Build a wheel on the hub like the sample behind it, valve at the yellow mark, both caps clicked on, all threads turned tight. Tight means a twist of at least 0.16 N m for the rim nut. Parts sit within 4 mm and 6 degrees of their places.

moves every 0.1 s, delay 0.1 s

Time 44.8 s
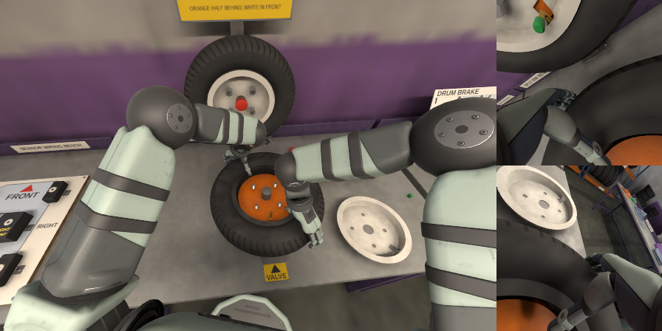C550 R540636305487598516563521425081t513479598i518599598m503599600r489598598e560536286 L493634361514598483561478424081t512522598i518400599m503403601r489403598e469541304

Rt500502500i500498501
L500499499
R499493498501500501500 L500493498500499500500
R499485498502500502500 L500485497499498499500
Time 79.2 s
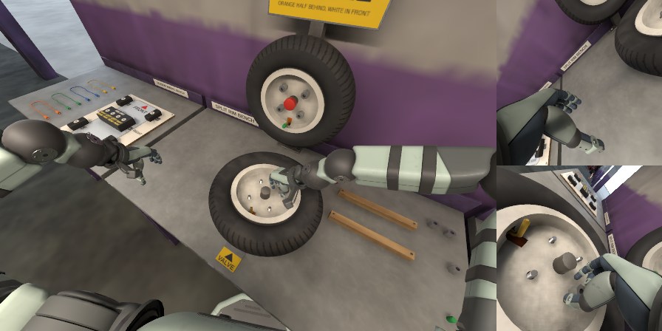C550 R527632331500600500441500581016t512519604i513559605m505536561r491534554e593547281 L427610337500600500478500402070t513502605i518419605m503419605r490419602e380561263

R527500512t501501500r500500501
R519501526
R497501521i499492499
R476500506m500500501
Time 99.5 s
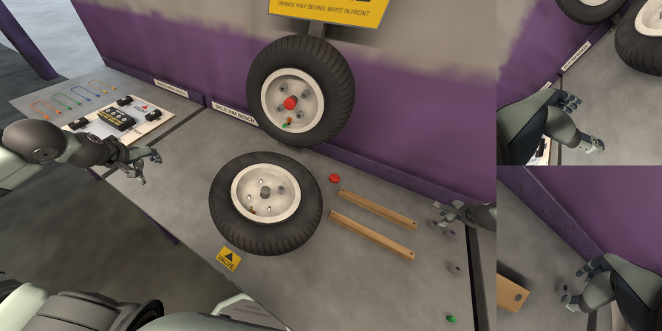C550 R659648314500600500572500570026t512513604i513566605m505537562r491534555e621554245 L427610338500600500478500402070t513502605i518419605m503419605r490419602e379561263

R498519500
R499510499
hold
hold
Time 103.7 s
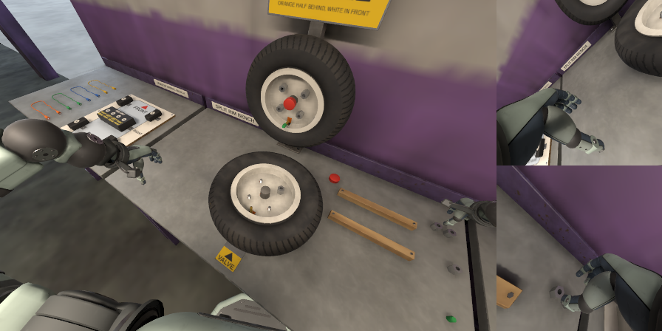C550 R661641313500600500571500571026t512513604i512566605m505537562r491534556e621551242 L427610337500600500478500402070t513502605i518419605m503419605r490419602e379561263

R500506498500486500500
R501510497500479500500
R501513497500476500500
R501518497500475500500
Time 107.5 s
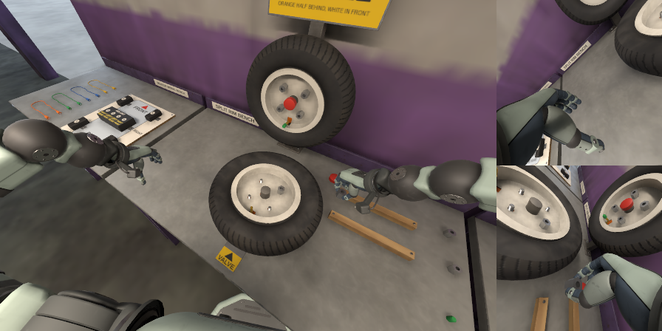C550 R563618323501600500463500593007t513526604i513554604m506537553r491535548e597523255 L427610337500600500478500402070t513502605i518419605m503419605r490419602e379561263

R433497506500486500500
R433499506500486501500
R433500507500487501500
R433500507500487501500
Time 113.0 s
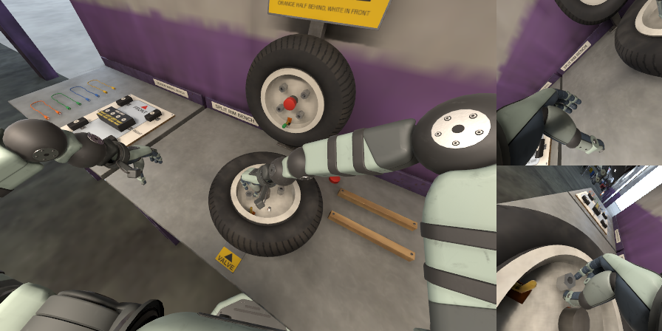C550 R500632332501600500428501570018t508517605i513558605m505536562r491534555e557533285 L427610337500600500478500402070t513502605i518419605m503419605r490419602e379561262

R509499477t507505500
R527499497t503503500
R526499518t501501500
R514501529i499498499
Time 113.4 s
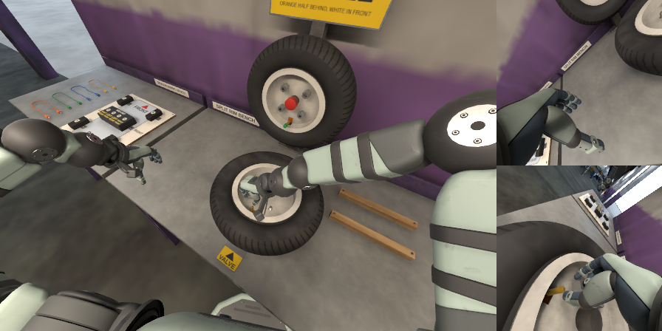C550 R504632326500600500428500569016t513520605i514561606m505536562r491534555e563532284 L427609338500600500478500402070t513502605i518419605m503419605r490419602e380561263

R495501521i499492499
R475500501i499497499
R476499480i500499500
R489498469
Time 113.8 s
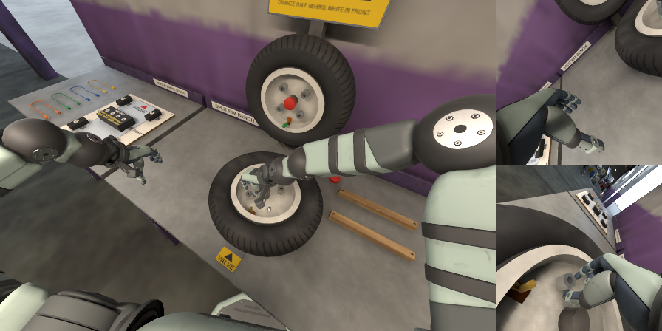C550 R500632332501600500428501570018t508517605i513558605m505536562r491534555e558533285 L427610337500600500478500402070t513502605i518419605m503419605r490419602e379561262

R508498477t506505499
R527499497t502503499
R526500518t500501500
R514501529
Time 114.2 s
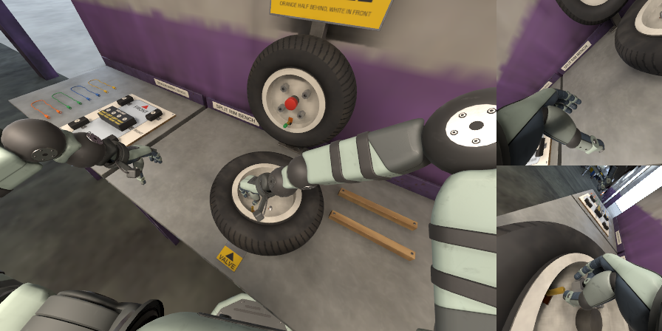C550 R503632326500600500428500569016t513520604i514560606m505536562r491534555e563532284 L427610338500600500478500402070t513502605i518419605m503419605r490419602e380561263

R495501521i499492499
R476500501i499497499
R476499480
R488498469
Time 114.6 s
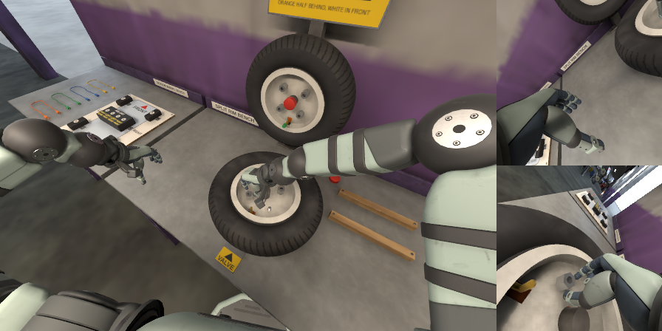C550 R501632333500600500428500569016t511519605i513558605m505536562r491534555e559534285 L427610337500600500478500402070t513502605i518419605m503419605r490419602e379561262

R508499476t507505500e512496496
R527499496
R526500518t501501500
R515501530i500498500
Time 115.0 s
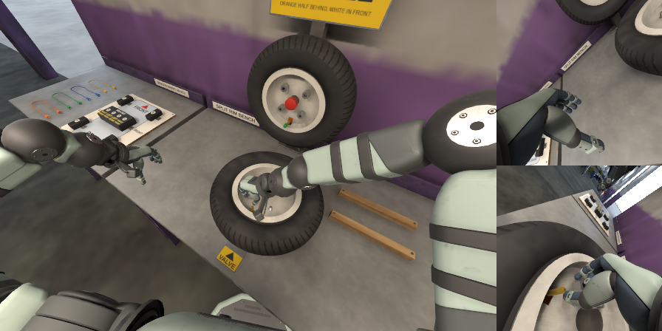C550 R504632326499600500427500569018t513520605i513564606m505536562r491534555e564533285 L427609338500600500478500402070t513502605i518419605m503419605r490419602e380560263

R495501521i500492500
R475500501i500497500
R476499480
R489498469
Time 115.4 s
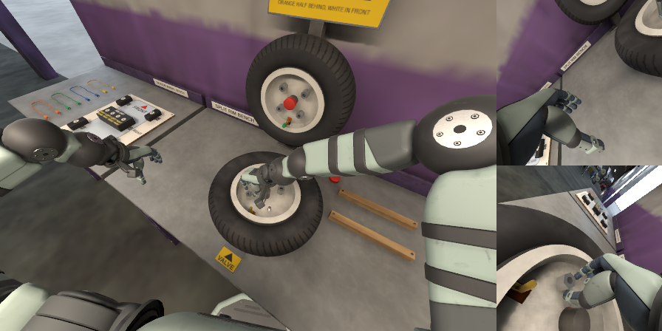C550 R500632332501600500428501570018t508517605i513558605m505536562r491534555e558534285 L427610337500600500478500402070t513502605i518419605m503419605r490419602e379561262

R508498476t507505500
R527499497
R526500517t501501500
R515501529i499498500
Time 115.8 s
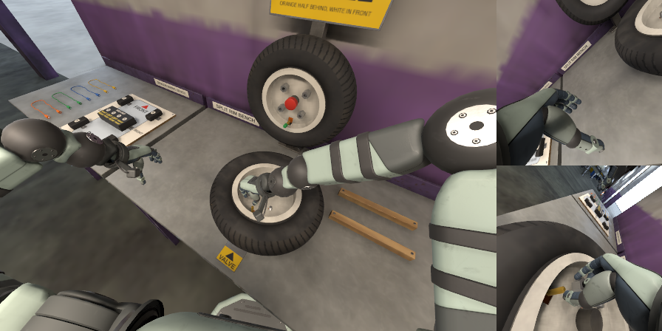C550 R503632326500600500428500569016t513520605i513560606m505536562r491534555e563532285 L427609337500600500478500402070t513502605i518419605m503419605r490419602e380561263

R495502521i499492499
R475500502
R476499481t499500500i500499500
R489498469
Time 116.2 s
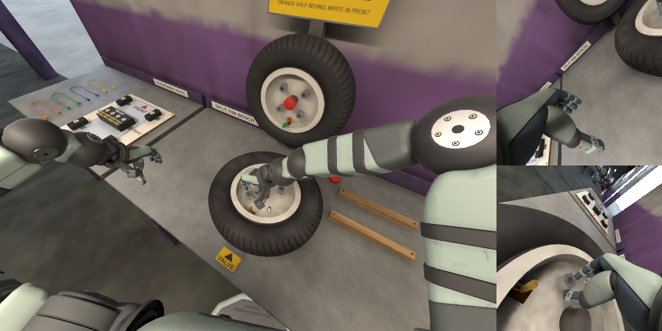C550 R501633333500600500428501569016t511519605i513558605m505536562r491534555e559534285 L427610337500600500478500402070t513502605i518419605m503419605r490419602e379561262

R508498476t507505499
R526499497e523500498
R526500518t501501500
R515501529
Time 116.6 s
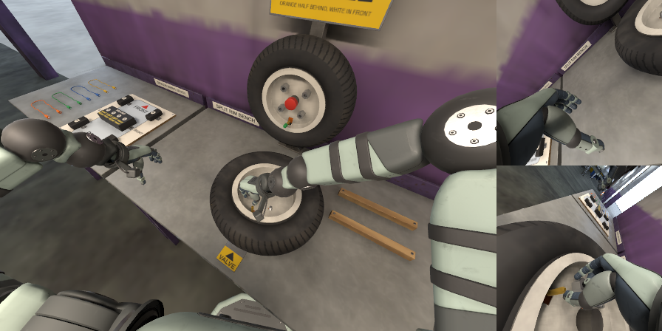C550 R503632326500600500428500569016t513520604i513560606m505536562r491534555e563532285 L427609338500600500478500402070t513502605i518419605m503419605r490419602e380561263

R496501521
R475500501i500497499
R475499480
R489498469
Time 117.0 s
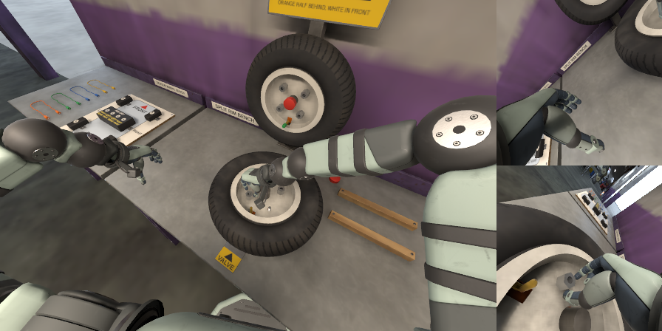C550 R500633332501600500428501570018t508517605i513558605m505536562r491534555e558534285 L427610337500600500478500402070t513502605i518419605m503419605r490419602e379561262

R509498477t507505500
R527499497i500501500
R525500517t501501499
R514501529
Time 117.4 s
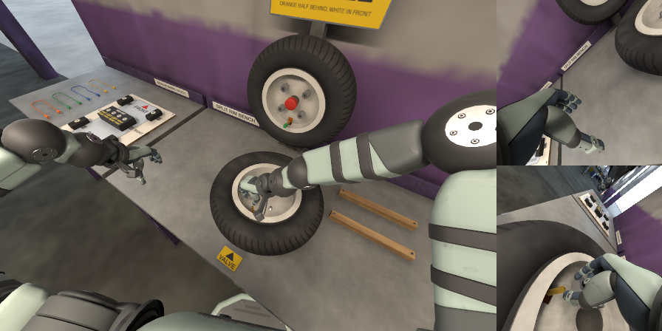C550 R504632327499600500427500569018t513520605i514563606m505536562r491534555e564533285 L427610338500600500478500402070t513502605i518419605m503419605r490419602e380561264

R495502521t499500500i499492499
R476500501i499496500
R476499480i499499500
R489498469
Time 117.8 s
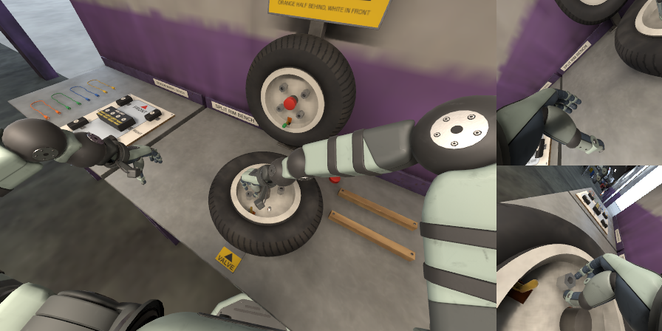C550 R501633333500600500428500569016t511519604i513559605m505536562r491534555e559535286 L427610337500600500478499402070t513502605i518419605m503419605r490419602e379561262

R508498477t507505500
R527499497e524500498
R526500518t501501500
R515501529
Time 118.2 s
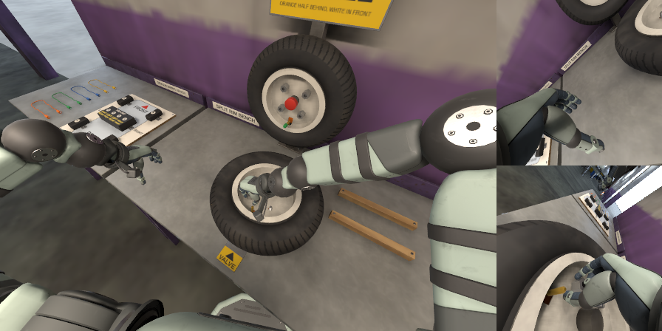C550 R503632326500600500428500569016t513520605i513561606m505536562r491534555e563532285 L427610338500600500478500403070t513502605i518419605m503419605r490419602e380561263

R495501520i500492499
R475500501
R476499480i500499500
R489498469
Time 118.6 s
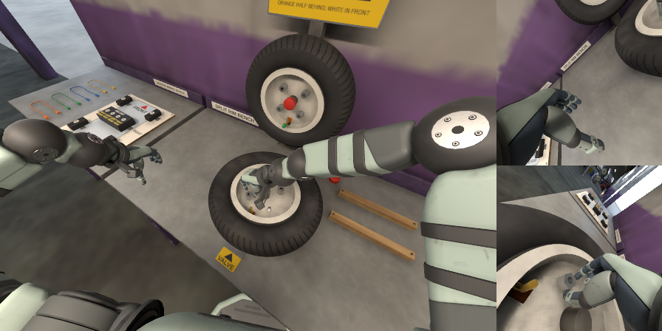C550 R500633332501600500428501570018t508517605i513558605m505536562r491534555e558534286 L427610337500600500478500402070t513502605i518419605m503419605r490419602e379561262

R508498477t507505500
R527499495
R524500502t500501500
R514501503
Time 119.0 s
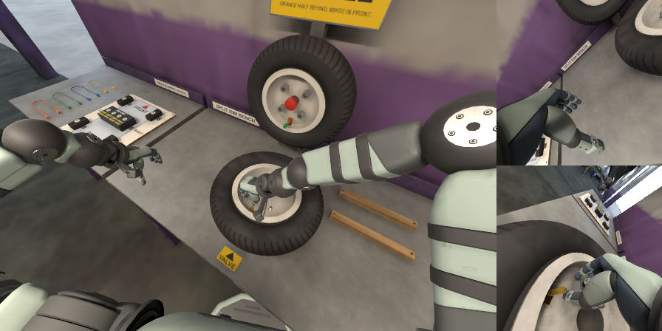C550 R504632326499600500427500569018t513520605i514564606m505536562r491534555e564532285 L427610338500600500478500402070t513502605i518419605m503419605r490419602e380561263

Ri499491499
Ri499488499
R506501498i499485498
Ri499483498
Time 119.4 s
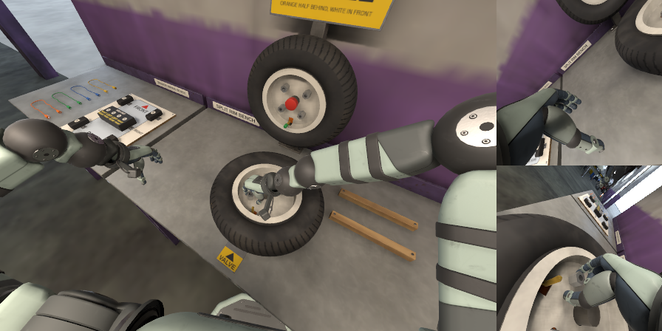C550 R506633326500600500428499569020t512520605i513569606m505536562r491534555e565532284 L427610337500600500478500402070t513502605i518419605m503419605r490419602e380560263

Ri500481497
Ri502479497
Ri503477496
R504501497i503476496
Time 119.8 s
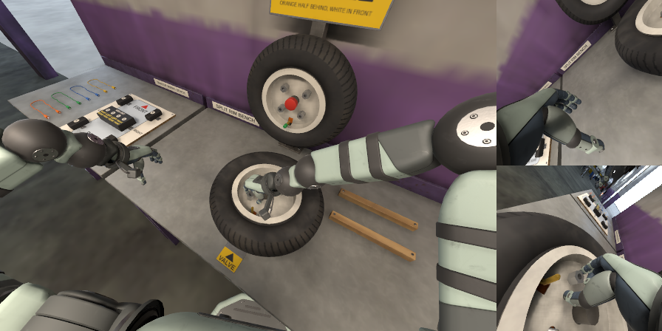C550 R506632327500600501428499569020t512520605i511568606m505536562r491534555e565532283 L427610337500600500478500402070t513502605i518419605m503419605r490419602e380561262

R506501510i504474495
R505501521i504474494
R490501514i503479494
R474500500i501494498
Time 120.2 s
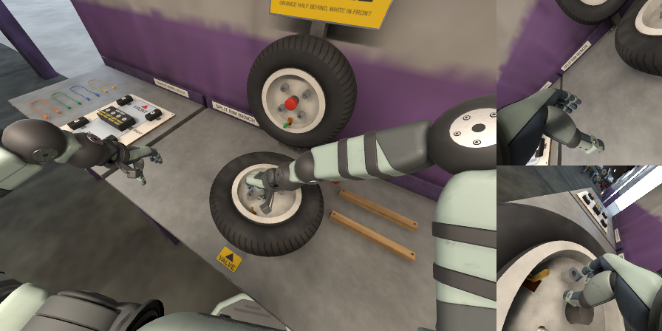C550 R507633332500600500428500570010t512520605i514549603m505536562r491534555e564534285 L427610337500600500478500402070t513502605i518419605m503419605r490419602e380561263

R476499482i498510504
R488499470i498513504
R508499476t507505500i498513503
R526499495i499508501
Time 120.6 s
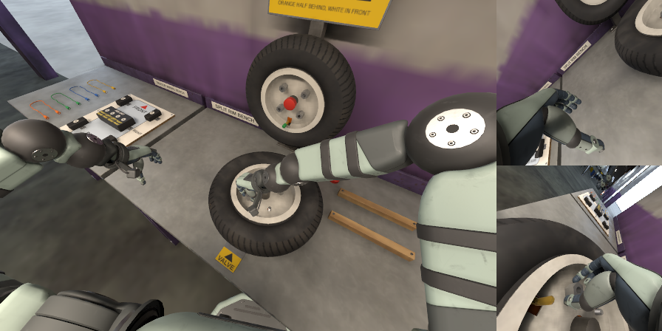C550 R499633327500600500428500569014t510517605i513551604m505537562r491534555e558533285 L427610337500600500478500402070t513502605i518419605m503419605r490419602e379561262

R526500517e520507502
R515501530
R496501523i499493499
R476500502t499500500
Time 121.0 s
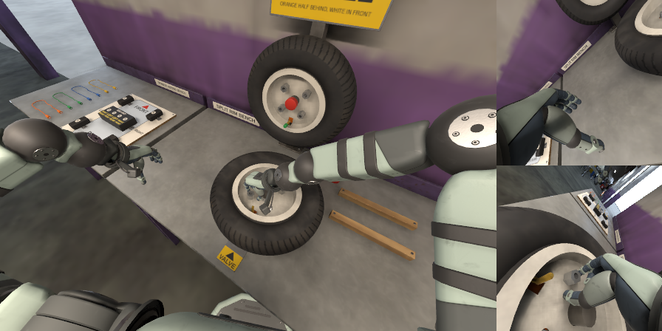C550 R506633333500600500428500569016t513520605i512561605m505536562r491534555e563535286 L427610338500600500478500402070t513502605i518419605m503419605r490419602e380560263

R476498480
R488498469
R508498477t507504500
R527499497
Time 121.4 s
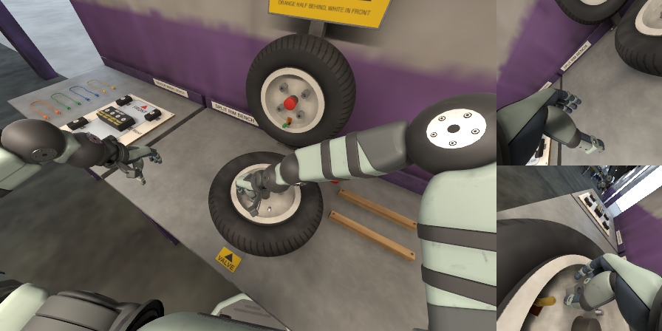C550 R499633327501600500428500569018t510518605i513559605m505536562r491534555e558533285 L427610337500600500478500402070t513502605i518419605m503419605r490419602e379561262

R526500517t501501500
R514501529
R495501521i499492499
R475500501
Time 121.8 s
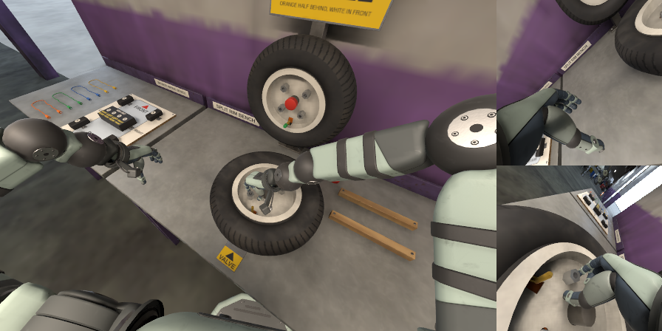C550 R507633332500600500428500569016t513520605i513561606m505536562r491534555e564534286 L427610338500600500478500402070t513502605i518419605m503419605r490419602e380560263

R476499480i500499500
R489498469
R508498477t508505499e512496496
R527499497t504503499
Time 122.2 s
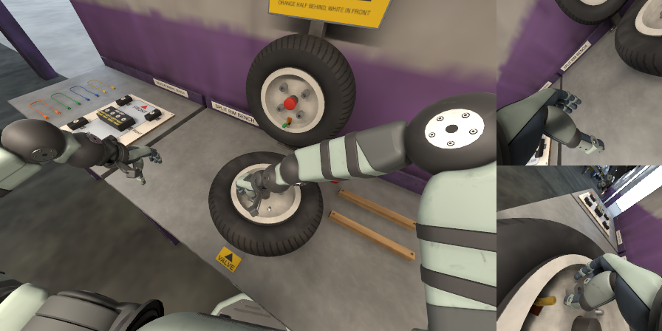C550 R499633327500600500428500569017t510518605i513558605m505536562r491534555e558533285 L427610337500600500478500402070t513502605i518419605m503419605r490419602e379561262

R526501517t501501500
R515501529
R498502524
R477500503t499500500
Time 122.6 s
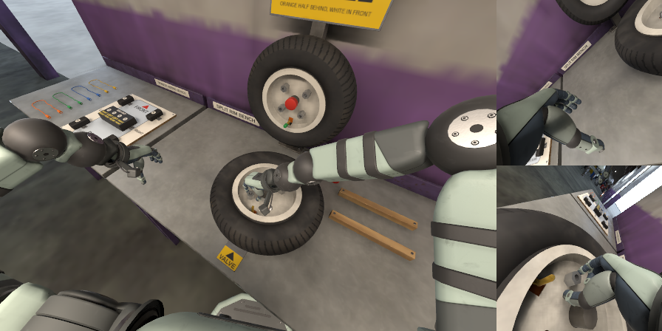C550 R507633332500600500428500569016t513520605i513561606m505536562r491534555e565535286 L427609338500600500478500402070t513502605i518419605m503419605r490419602e380560264

R476498481
R488498469
R507498475t508504500
R526499495
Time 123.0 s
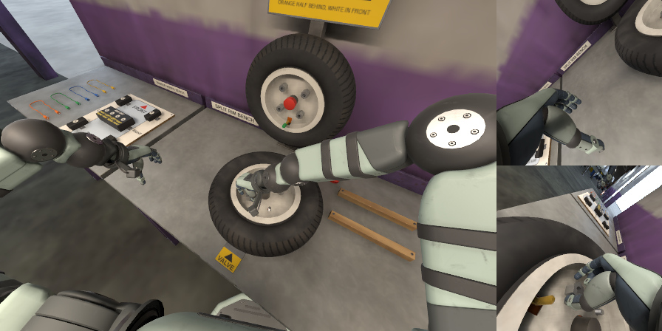C550 R499633327500600500428500569017t510518605i513559605m505536562r491534555e558534285 L427610337500600500478500402070t513502605i518419605m503419605r490419602e379561262

R521499513t501501500
R508501521
R501501516
R494500500i499496499
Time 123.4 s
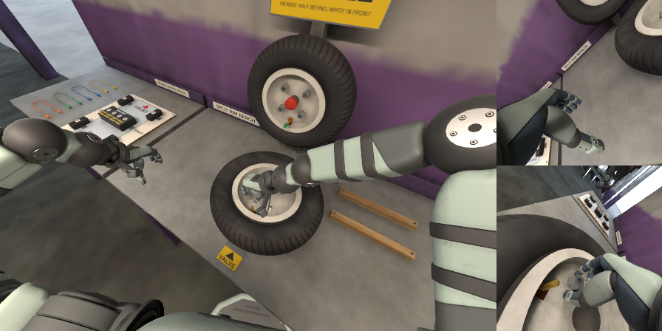C550 R505633331500600500428500569016t513520605i513560606m505536562r491534555e563534286 L427610338500600500478500402070t513502605i518419605m503419605r490419602e380560263

R494499493i500499500
hold
R499499497
hold
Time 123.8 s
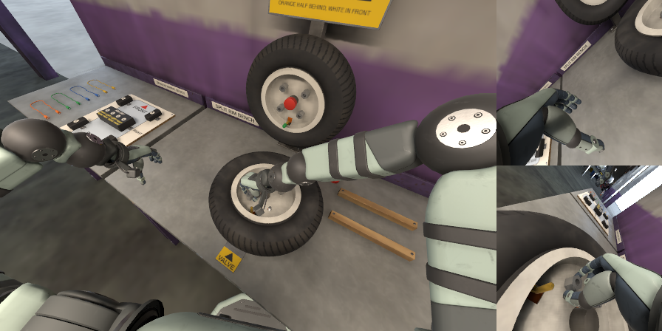C550 R503633330501600500428500569015t513520605i513559605m505536562r491534555e561534286 L427610337500600500478500402070t513502605i518419605m503419605r490419602e380561263

hold
hold
hold
hold
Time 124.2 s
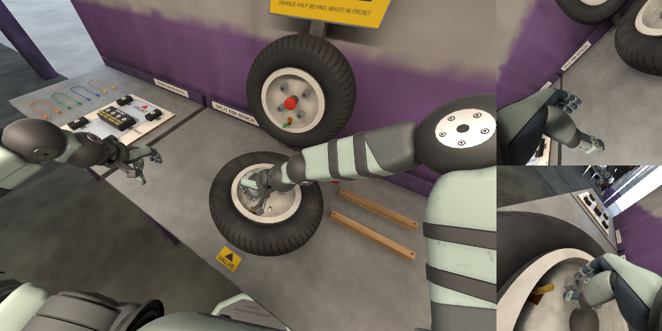C550 R502633330500600500428500569015t513520605i513559605m505536562r491534555e561534285 L427610337500600500478500402070t513502605i518419605m503419605r490419602e379561263

hold
hold
R501499499500489500500
R501499499500480500500
